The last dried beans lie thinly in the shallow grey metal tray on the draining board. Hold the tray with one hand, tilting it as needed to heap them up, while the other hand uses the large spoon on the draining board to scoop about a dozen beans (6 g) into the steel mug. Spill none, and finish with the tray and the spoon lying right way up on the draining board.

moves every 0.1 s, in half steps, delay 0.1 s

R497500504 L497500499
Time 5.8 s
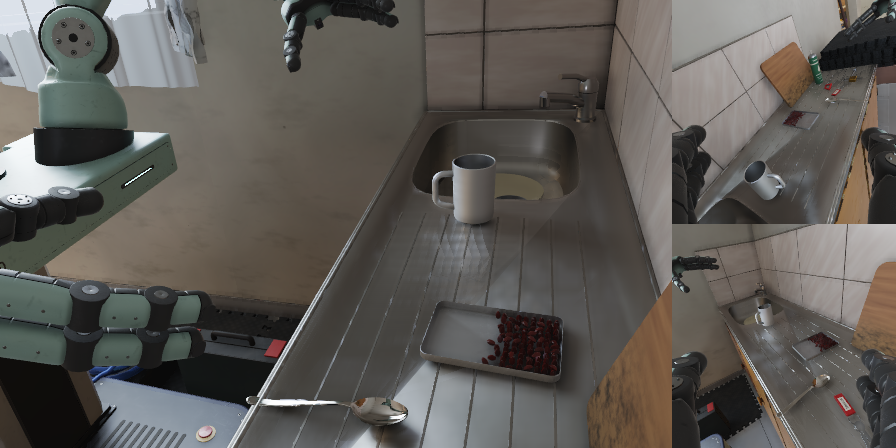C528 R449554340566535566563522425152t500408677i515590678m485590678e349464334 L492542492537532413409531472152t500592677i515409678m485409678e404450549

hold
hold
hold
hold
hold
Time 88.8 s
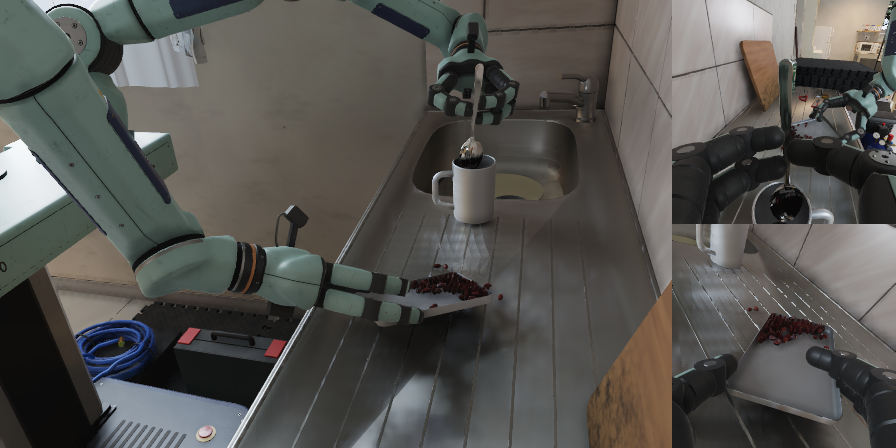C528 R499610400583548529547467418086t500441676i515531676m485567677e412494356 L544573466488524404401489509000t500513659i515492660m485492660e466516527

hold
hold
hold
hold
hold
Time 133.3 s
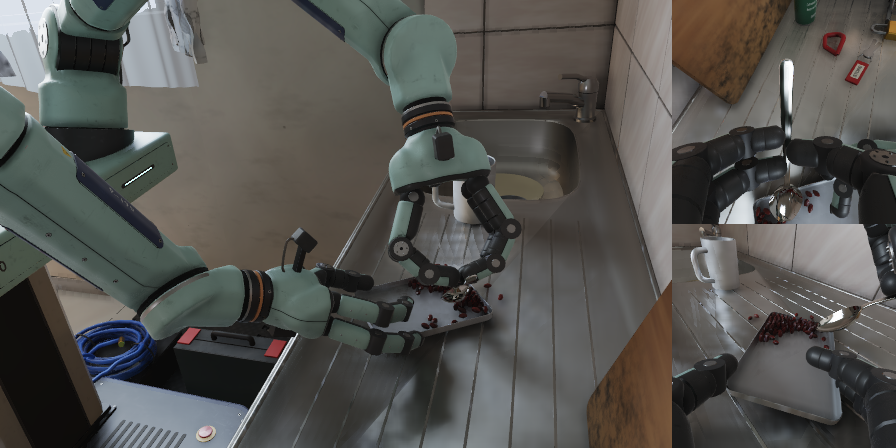C528 R499613399580544542547498412086t500441676i515531676m485567677e406505340 L521594379510581442401506491000t500514659i515492660m485492660e439490455

hold
hold
hold
hold
hold
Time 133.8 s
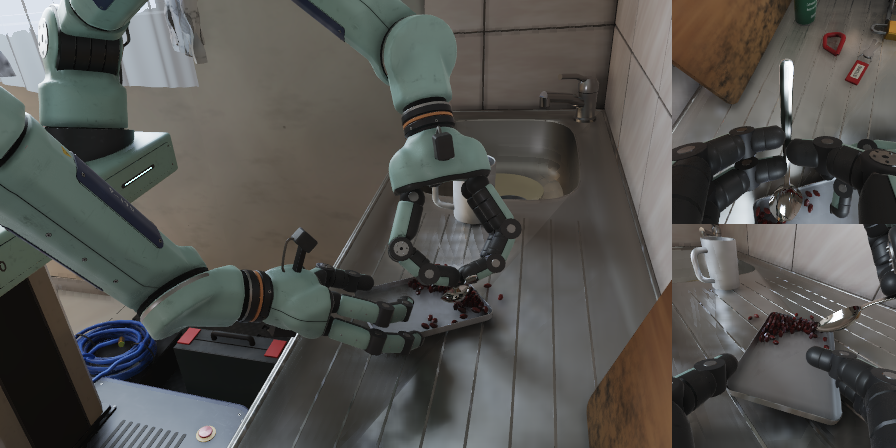C528 R499613399580544542547498412086t500441676i515531676m485567677e406505340 L521594379510581442401506491000t500514659i515492660m485492660e439490455

hold
hold
hold
hold
hold
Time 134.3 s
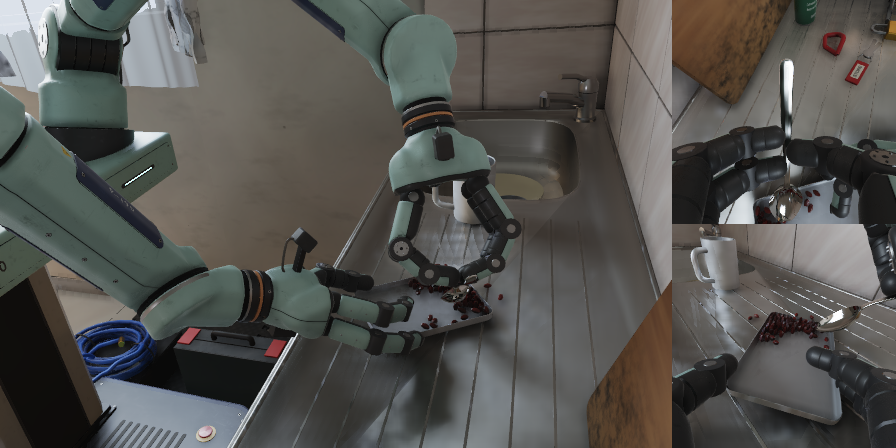C528 R499613399580544542547498412086t500441676i515531676m485567677e406505340 L521594379510581442401506491000t500514659i515492660m485492660e439490455

hold
hold
hold
hold
hold
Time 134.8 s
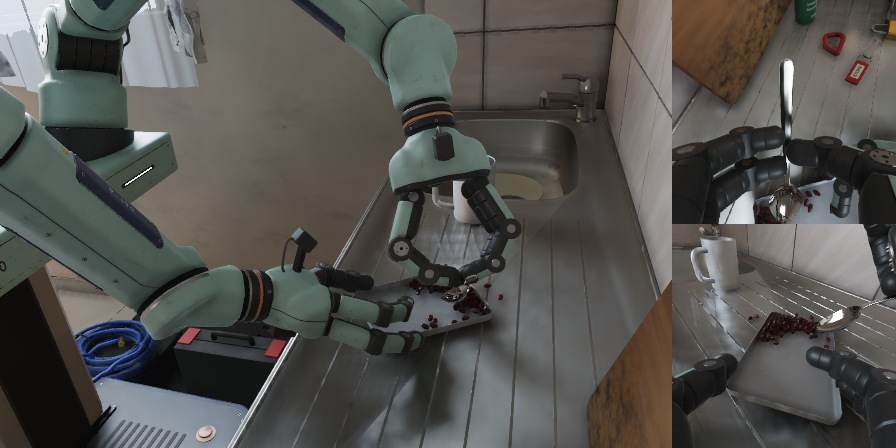C528 R499613399580544542547498412086t500441676i515531676m485567677e406505340 L521594379510581442401506491000t500514659i515492660m485492660e439490455

hold
hold
hold
hold
hold
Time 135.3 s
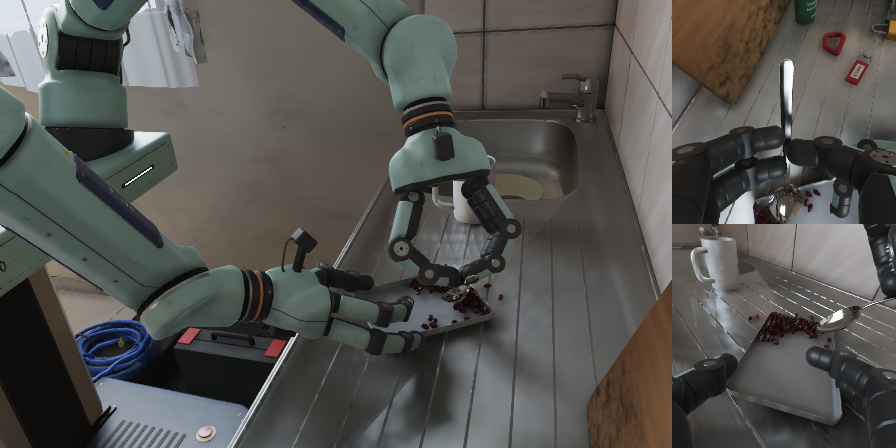C528 R499613399580544542547498412086t500441676i515531676m485567677e406505340 L521594379510581442401506491000t500514659i515492660m485492660e439490455

hold
hold
hold
hold
hold
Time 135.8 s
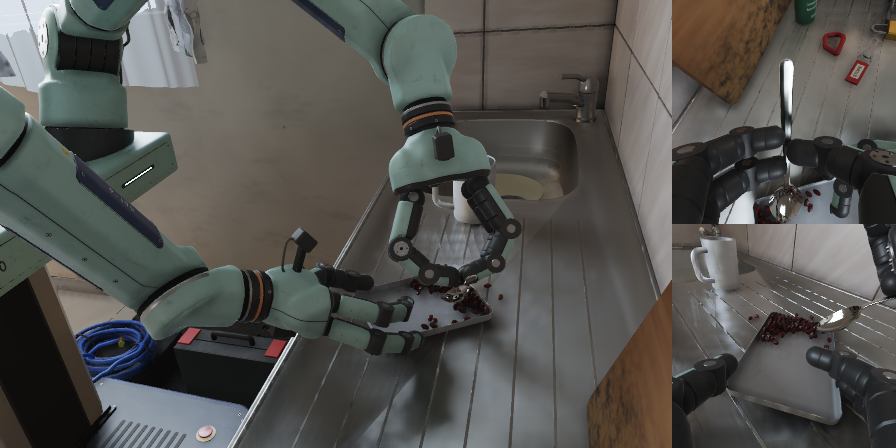C528 R499613399580544542547498412086t500441676i515531676m485567677e406505340 L521594379510581442401506491000t500514659i515492660m485492660e439490455

hold
hold
hold
hold
hold
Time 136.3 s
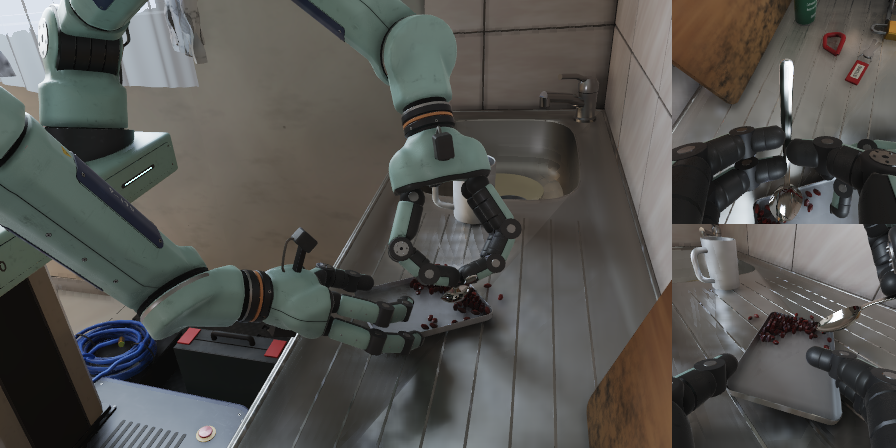C528 R499613399580544542547498412086t500441676i515531676m485567677e406505340 L521594379510581442401506491000t500514659i515492660m485492660e439490455

hold
hold
hold
hold
hold
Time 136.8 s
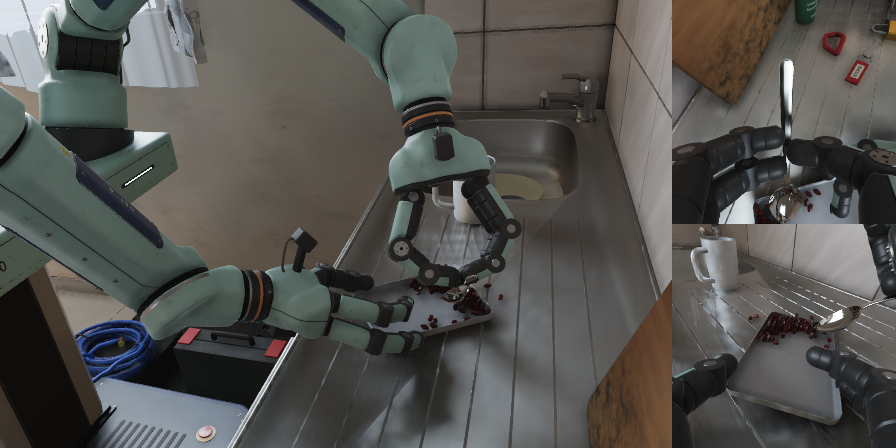C528 R499613399580544542547498412086t500441676i515531676m485567677e406505340 L521594379510581442401506491000t500514659i515492660m485492660e439490455

hold
R497498504503500501500 L499500503502500499500
R497498504505500502500 L496502502504500500500
R496496502511500504500 L493510499512502501500
R496494502515500504500 L490518498521504501500
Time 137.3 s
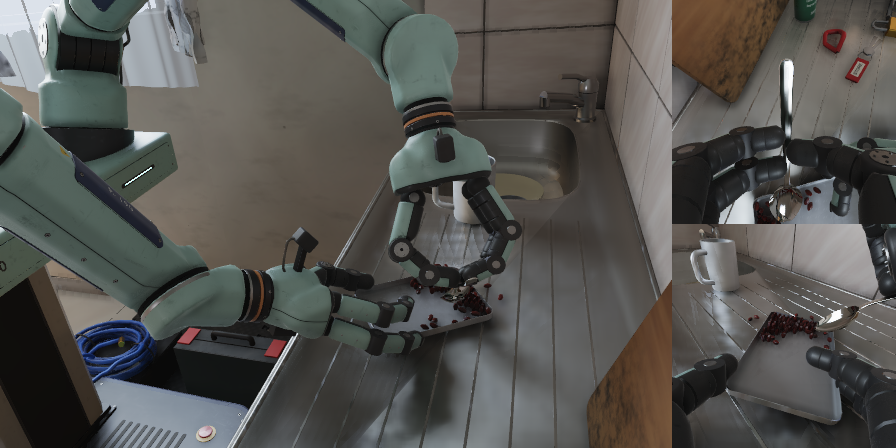C528 R499613399579543543547500412086t500441676i515531676m485567677e405505339 L521595379510582444401506491000t500514659i515492660m485492660e439491454

R496490502518500505500 L488524497524504499500
R497490499519500506500 L487526502522504500500
R496490502516500506500 L488520508513504496500
R497494504513500505500 L490516516507504492500
R496496506510500502500 L491506527504504489500
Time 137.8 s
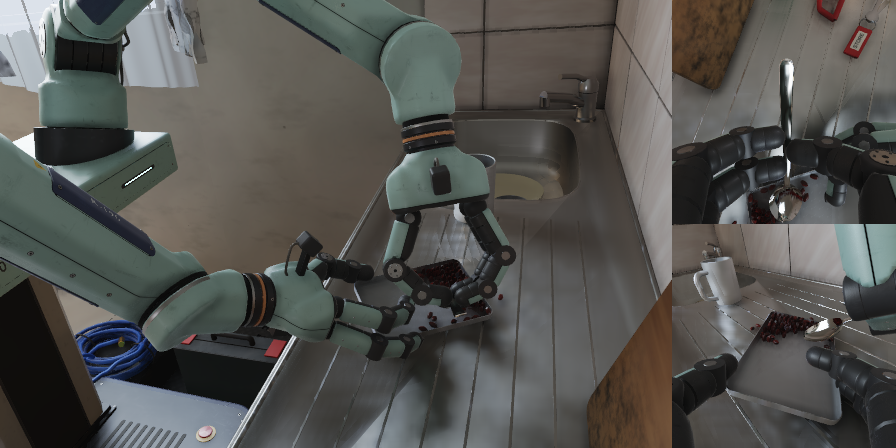C528 R500610398577541548546516413086t500441676i515531676m485567677e401508333 L519602380509591459400508497000t500514659i515492660m485492660e434496445

Re505538491 L494500534503506488500
L493496537502508486500
L491498536503510488500
R495498504 L488496535502510490500
L486496536502508490500
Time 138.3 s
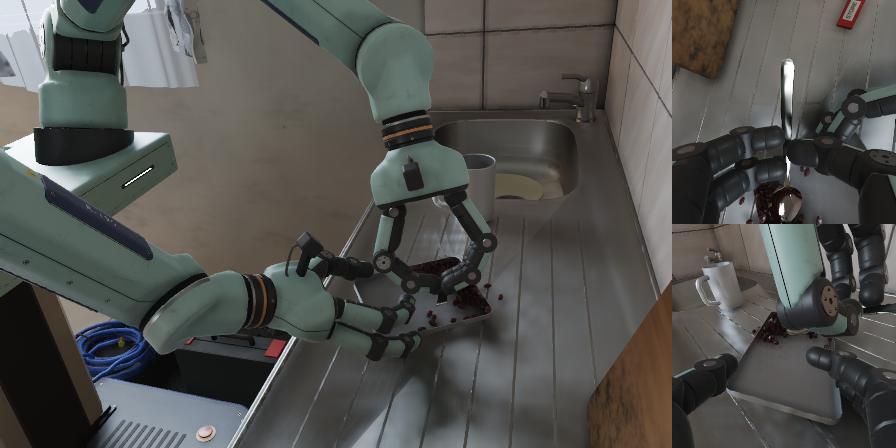C528 R500610398577540549546518413086t500441676i515531676m485567677e400509332 L517601388515590460402518505000t500514659i515492660m485492660e432489448

L484496535502508490500
L484496530503508492500
L491498522502506495500
L495500509504504498500
L498504501509504505500
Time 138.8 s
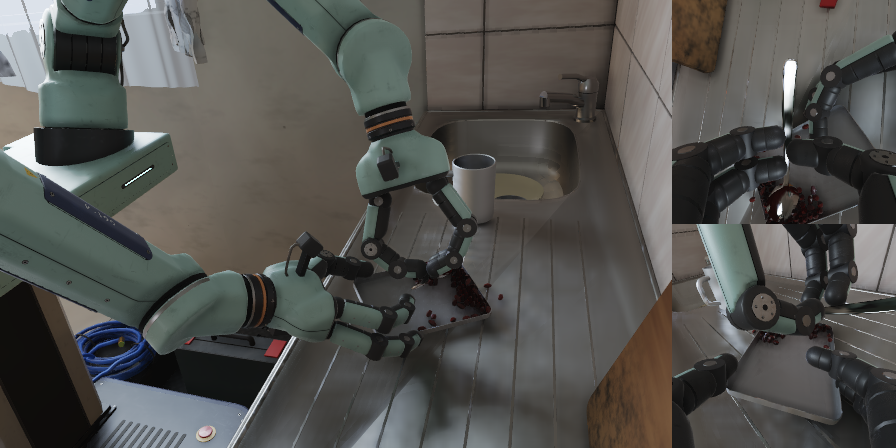C528 R500610398577540549546518413086t500441676i515531676m485567677e400509332 L515600395518590461404525512000t500514659i515492660m485492660e431482453

L497508495516506510500
L498510492519508511500
L497510488521508512500
L497508486521510512500
L493510490521510512500
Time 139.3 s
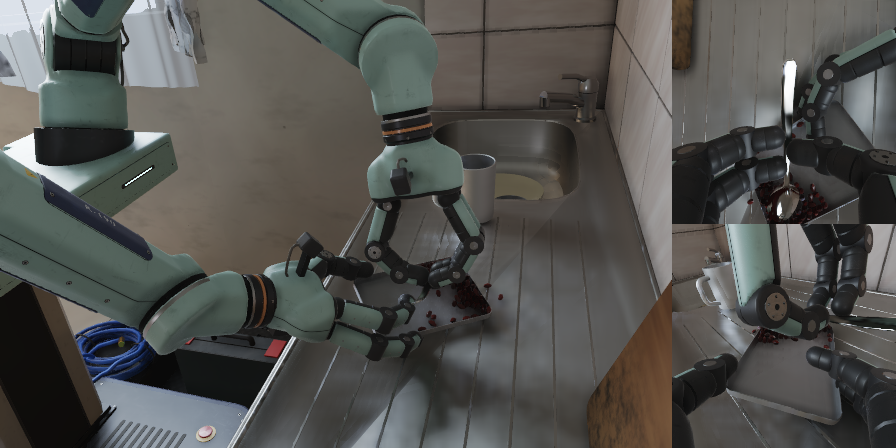C528 R500610398577540549546518413086t500441676i515531676m485567677e400509332 L514603392506597476403512523000t500514659i515492660m485492660e431494443

L489512501521506512500
L487512506520506513500
L485512514518504514500
L480510528515502513500
L475508535513502514500
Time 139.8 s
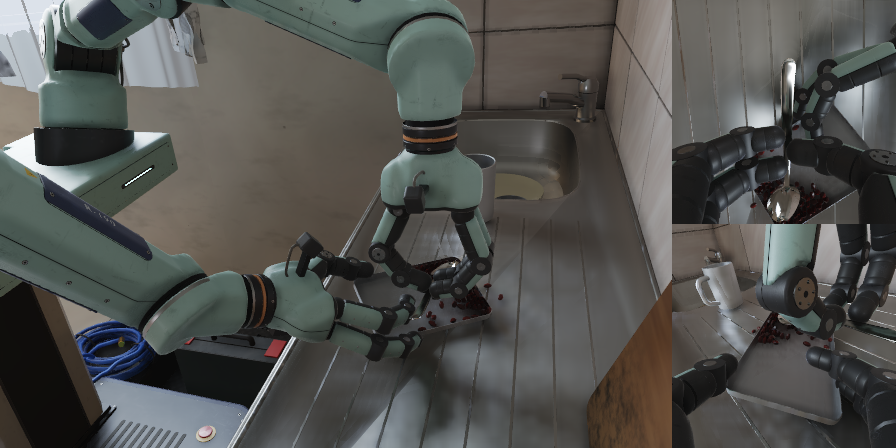C528 R500610398577540549546518413086t500441676i515531676m485567677e400509332 L514602389497599491405500531000t500514659i515492660m485492660e435507440

R496500506 L473508540513500514500
R496502506497500499500 L470514544513500514500
R496504506492500497500 L469520546
R495506507488498495500
R495508509486498494500
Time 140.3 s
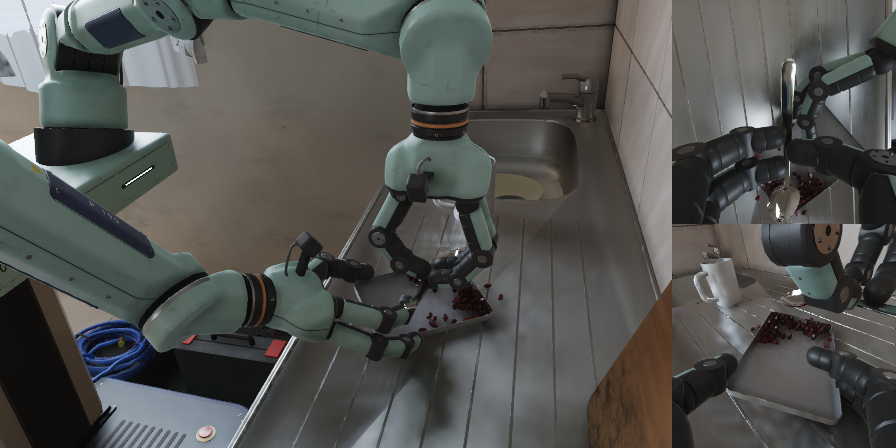C528 R500611398578541547547512412086t500441676i515531676m485567677e401508334 L514597388493600495406495535000t500514659i515492660m485492660e438513441

R495508509484500494500
R495508509485500496500 L472530547
R495508507487500495500
R495506504489500496500 L473528544505496506500
R495504504492500497500
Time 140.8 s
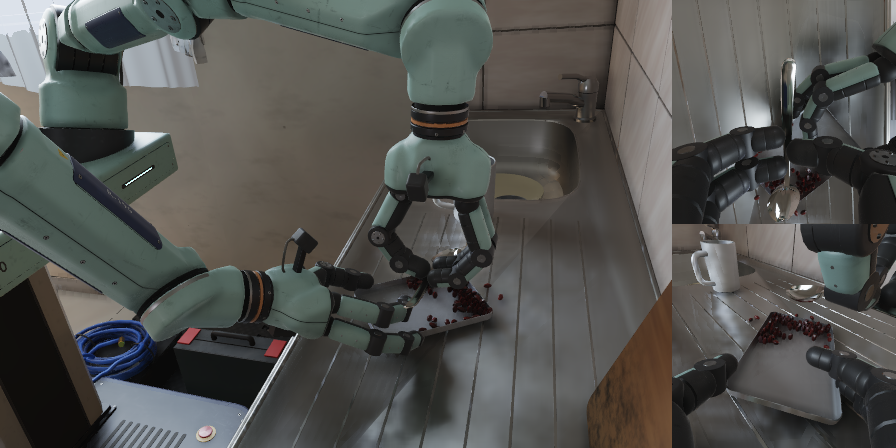C528 R499613399580543542547498412086t500441676i515531676m485567677e406505340 L514597388493600495407495535000t500514659i515492660m485492660e438513441

hold
hold
hold
hold
hold
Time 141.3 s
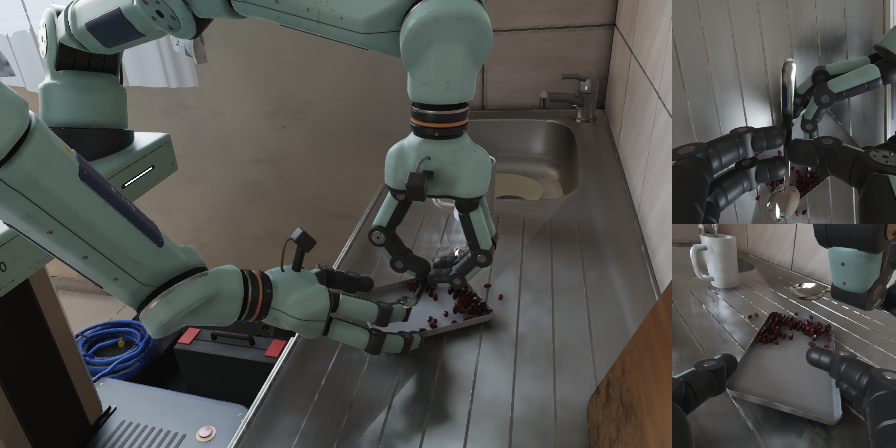C528 R499613399580544541547496412086t500441676i515531676m485567677e406505341 L514597388493600495407495535000t500514659i515492660m485492660e438513441

hold
hold
hold
hold
hold
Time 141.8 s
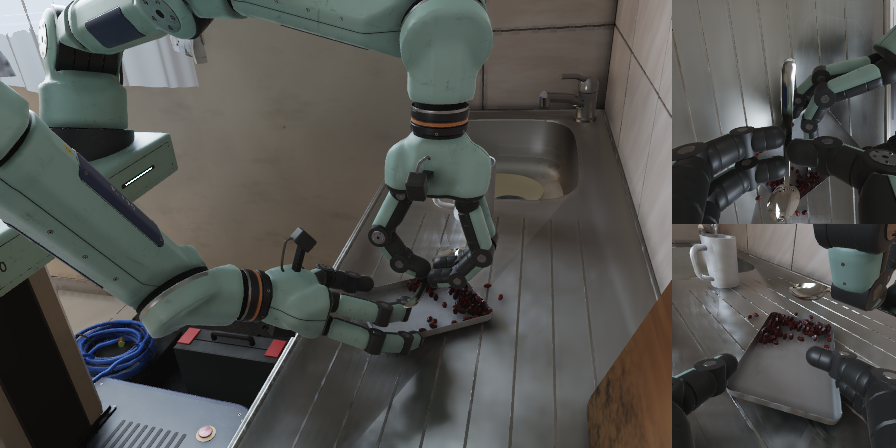C528 R499613399580544541547496412086t500441676i515531676m485567677e406505341 L514597388493600495407495535000t500514659i515492660m485492660e438513441

hold
hold
hold
hold
hold
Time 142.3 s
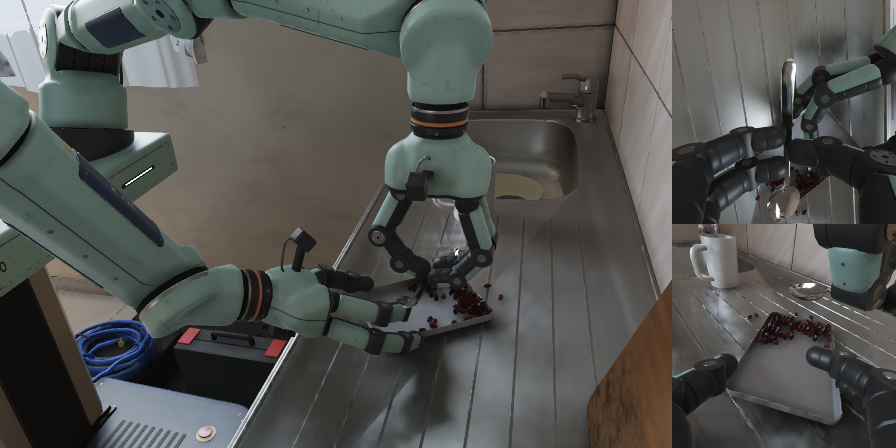C528 R499613399580544541547496412086t500441676i515531676m485567677e406505341 L514597388493600495407495535000t500514659i515492660m485492660e438513441

hold
hold
hold
hold
hold
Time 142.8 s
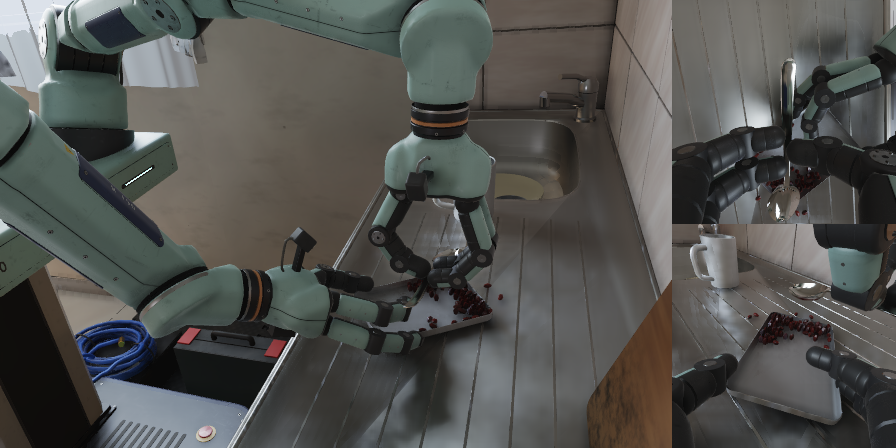C528 R499613399580544541547496412086t500441676i515531676m485567677e406505341 L514597388493600495407495535000t500514659i515492660m485492660e438513441

hold
Lt500497498
hold
hold
hold
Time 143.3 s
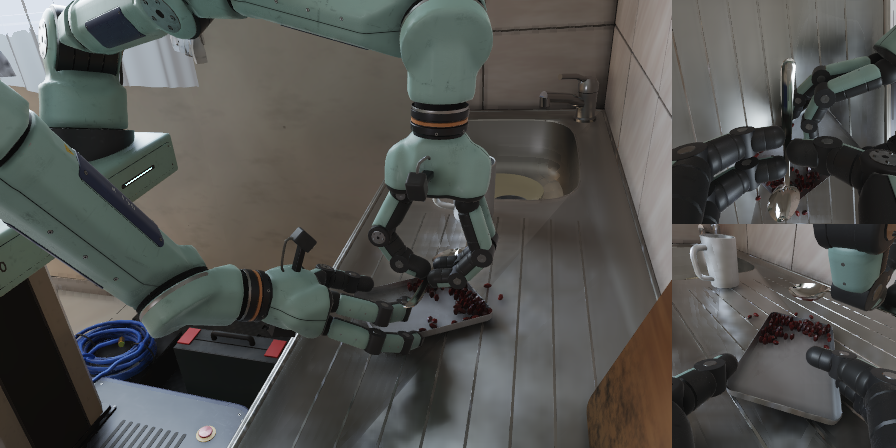C528 R499613399580544541547496412086t500441676i515531676m485567677e406505341 L514597388493600495407495535000t500514659i515492660m485492660e438513441

hold
hold
hold
hold
hold
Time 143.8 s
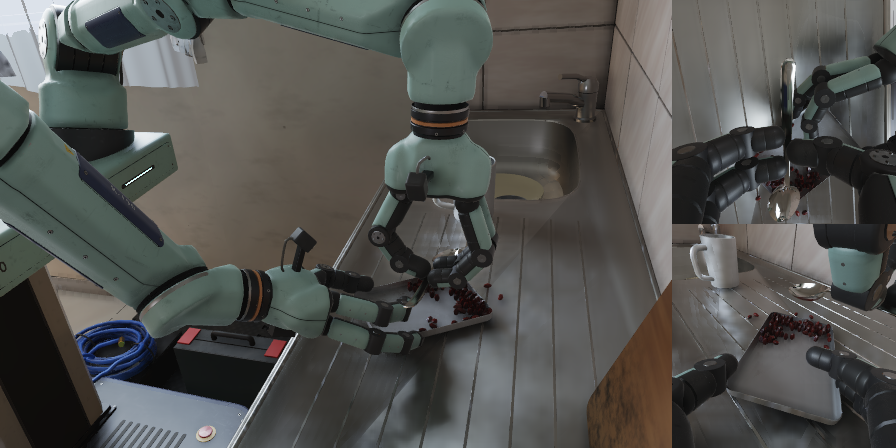C528 R499613399580544541547496412086t500441676i515531676m485567677e406505341 L514597388493600495407495535000t500514659i515492660m485492660e438513441

hold
hold
hold
hold
hold
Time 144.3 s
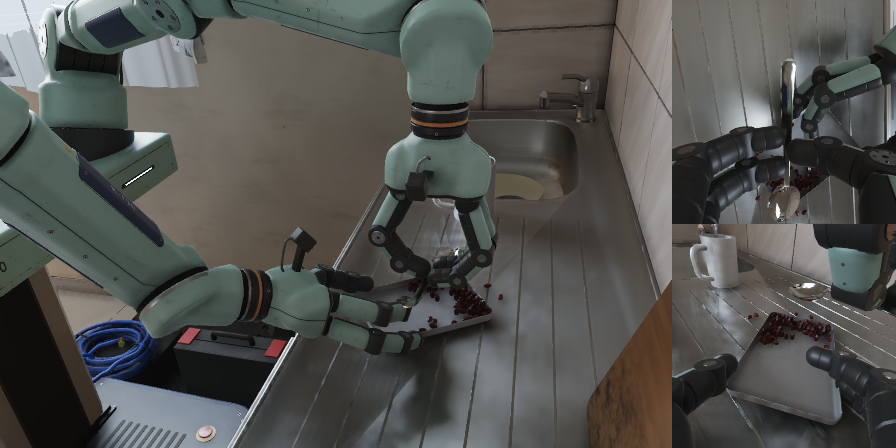C528 R499613399580544541547496412086t500441676i515531676m485567677e406505341 L514597388493600495407495535000t500514659i515492660m485492660e438513441

hold
hold
hold
hold
hold
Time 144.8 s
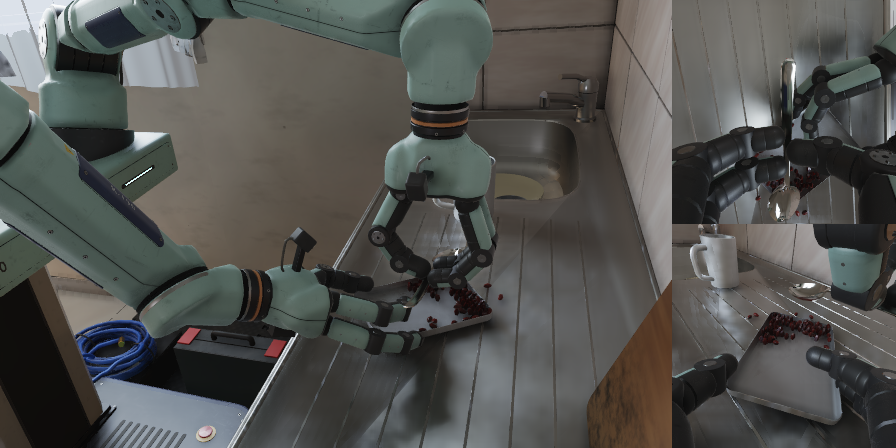C528 R499613399580544541547496412086t500441676i515531676m485567677e406505341 L514597388493600495407495535000t500514659i515492660m485492660e438513441

hold
hold
hold
hold
hold
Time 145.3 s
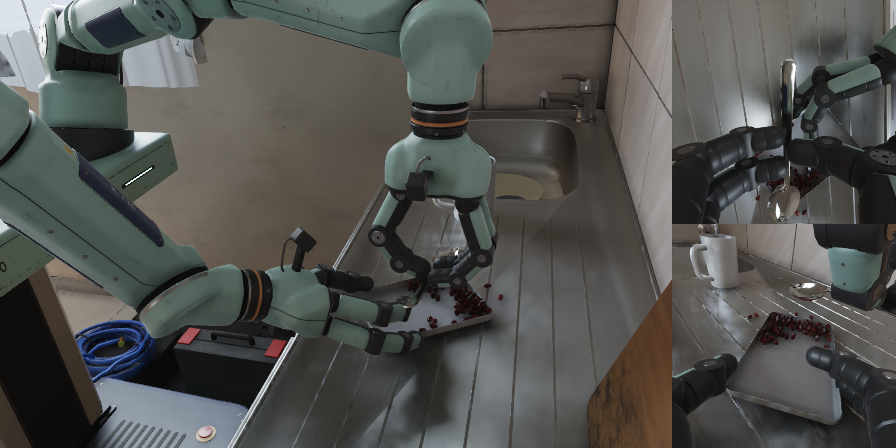C528 R499613399580544541547496412086t500441676i515531676m485567677e406505341 L514597388493600495407495535000t500514659i515492660m485492660e438513441

hold
hold
hold
hold
hold
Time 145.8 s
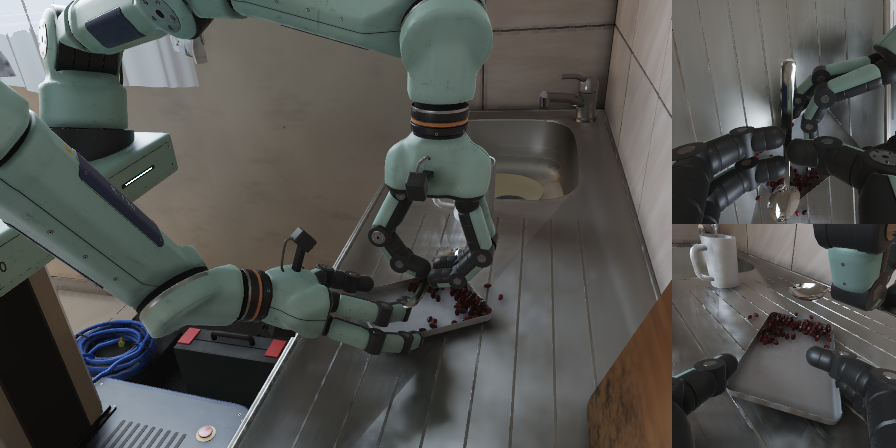C528 R499613399580544541547496412086t500441676i515531676m485567677e406505341 L514597388493600495407495535000t500514659i515492660m485492660e438513441

hold
hold
hold
hold
hold
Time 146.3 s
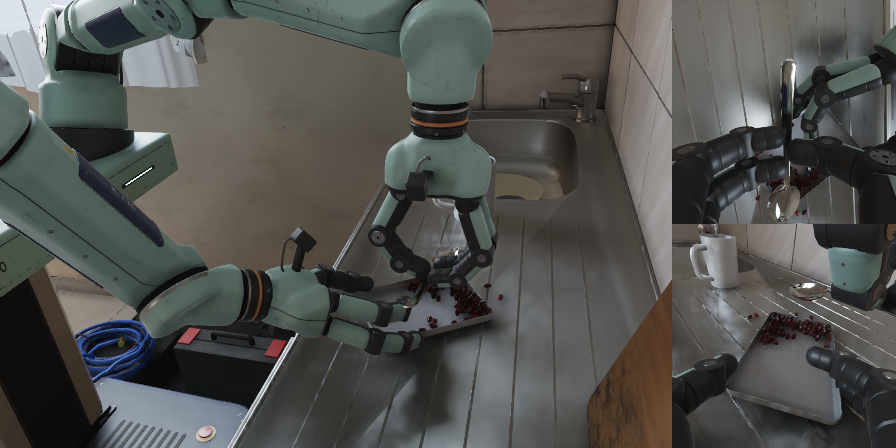C528 R499613399580544541547496412086t500441676i515531676m485567677e406505341 L514597388493600495407495535000t500514659i515492660m485492660e438513441

hold
hold
hold
hold
hold
